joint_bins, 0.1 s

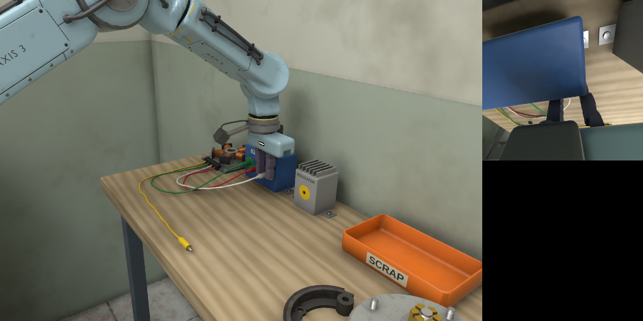R joints -9 54 -8 70 -11 66 -17, 701 60 903, 1 -1 -100, 1 -100 1, 21. Torso joints 522. Camera 234 -535 1230, 53 76 -38, 82 -57 1

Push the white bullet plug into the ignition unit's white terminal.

126 119 126 140 131 124 136 73 128
